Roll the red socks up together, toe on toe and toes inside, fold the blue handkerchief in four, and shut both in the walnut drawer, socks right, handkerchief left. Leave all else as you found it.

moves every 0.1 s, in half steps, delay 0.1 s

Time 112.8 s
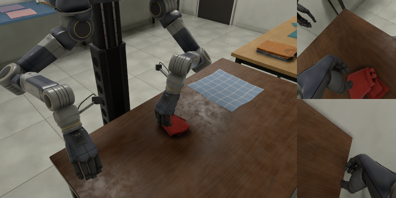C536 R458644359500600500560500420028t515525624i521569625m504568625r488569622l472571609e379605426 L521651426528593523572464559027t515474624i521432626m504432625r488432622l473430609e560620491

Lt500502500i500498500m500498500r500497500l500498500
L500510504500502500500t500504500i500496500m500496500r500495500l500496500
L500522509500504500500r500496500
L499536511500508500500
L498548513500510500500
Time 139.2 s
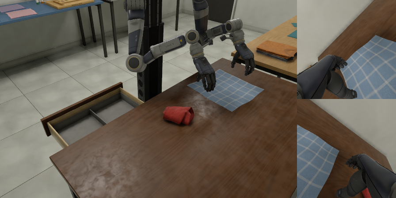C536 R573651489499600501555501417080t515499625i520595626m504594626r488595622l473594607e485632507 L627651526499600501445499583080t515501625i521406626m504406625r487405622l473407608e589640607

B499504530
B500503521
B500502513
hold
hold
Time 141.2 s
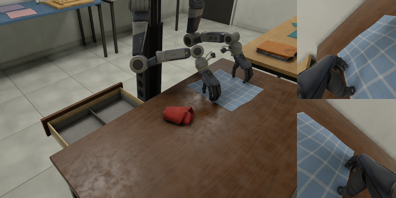C536 R582671493500600499561500421060t515507625i521583626m504581625r488580622l473580609e488637516 L633671534500600500439500579056t515489625i521417626m504421625r487419622l472426609e573642614

Ri500495500m500495500r500495500l500496500 Lt500496500i500505500m500505500r500505500l500505500
Rt500504500i500495500m500495500r500495500l500496500 Lt500495500i500505500m500505500r500505500l500505500
Rt500504500i500495500m500495500r500495500l500496500 Lt500495500i500505500m500504500r500505500l500505500
Rt500504500i500495500m500495500r500495500l500496500 Lt500495500i500505500m500505500r500505500l500505500
R497504501502500501500t500505500i500494500m500495500r500495500l500495500 Lt500495500i500505500m500504500r500506500l500505500
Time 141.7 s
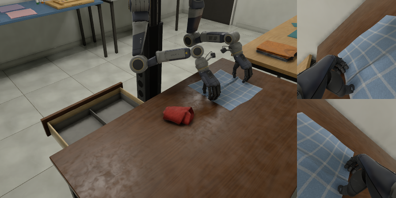C536 R582671493500600500561500421050t515511625i521577626m504574625r488572622l473573609e488637516 L633671534500600500439500579044t515484625i521422626m504427625r487426622l472435609e573642614

Rt500506500i500494500m500495500r500495500l500495500 Lt500494500i500505500m500504500r500506500l500505500
Rt500506500i500494500m500495500r500495500l500495500 Lt500494500i500506500m500505500r500506500l501505500
Rt500506500i500494500m500495500r500495500l500495500 Lt500494500i500506500r500506500l501505500
Rt500506500i500494500m500495500r500495500l500495500 Lt500494500i500506500m500505500r500506500l500505500
Rt500507500i500494500m500495500r500495500l500495500 Lt500494500i500506500m500505500r500506500l500505500
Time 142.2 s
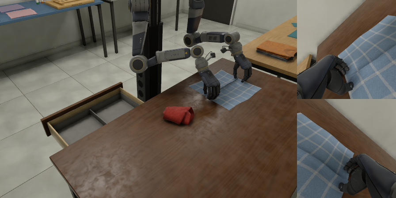C536 R582671493500600500561500421036t515517625i521570626m504567625r488564622l472565609e488637516 L633671534500600500439500579031t515478625i521429626m504434625r487436622l473443609e573642614

Rt500507500i500493500m500495500r500495500l500495500 Lt500493500i500506500m500505500r500506500l500505500
Rt500507500i500493500m500495500r500495500l500495500 Lt500493499i500506499m500505500r500506500l500505500
Rt500507500i500493500m500495500r500495500l500495500 Lt500493499i500506499m500505500r500506500l500505500
Rt500508499i500493499m500495500r500495500l500495500 L497504501t500494500i500506500m500505500r500506500
Rt500508499i500493499m500495500r500495500l500494500 Lt500495500m500505500r500506500
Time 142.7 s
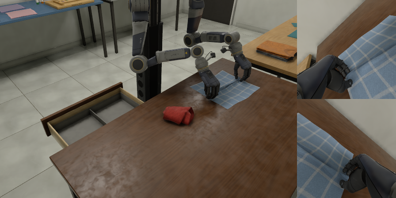C536 R582671493500600500561500421017t515527625i521559626m504558625r488556622l472557609e488637516 L633671534500600500439500579013t515469624i521438625m504443625r487446622l472451609e573642614

Rt500507499i500494499m500495500r500495500l500494500 Lt500495500i500504500m500505500r500506499
Rt500506500i500495500m500495500r500494500l500494500 Lt500493500i500506500m500505500r500505499
Rt500506500i500496500m500495500r500494500 Lt500493499m500505500
Rt500506500i500495500m500496500 Lt500492499i500505500m500505500r500502500
Ri500494499m500495500 Lt500496499i500506500m500505500
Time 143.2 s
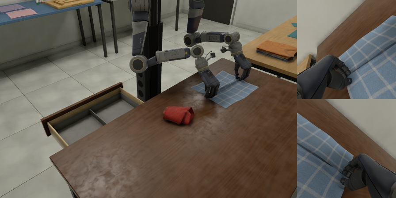C536 R581671493500600501561501421006t515532625i521553626m504552625r488548622l472549610e488637515 L633671534500600500439500579005t515466625i521444626m504449625r487452621l472451609e573642615

R499502502t500503499i500494499m500495500 L499502502i500507499
R497496501t500509498i499497499m500498499 L497496501i500508498m500503500
R496480503t501514496i499495498m500498498 L496480503t500492498i499504498m500502499
R496464505498500499500t501517495i499494498m500497498 L496464505t500487496i499505498m500502498
R497460505 L497460505498500499500t500484495i499505498m500503498
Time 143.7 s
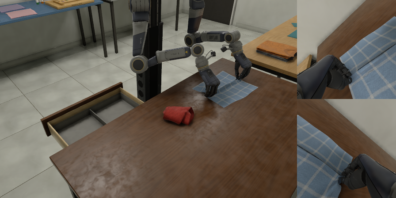C536 R581668493499600501561501421000t515535625i521549625m504549625r488547622l472549609e488637515 L632668534499600500439499579000t516464625i521450625m504453625r487453621l472451609e574643615

R498468504 L498468504
R497484501 L497484501
hold
hold
R499498502
hold
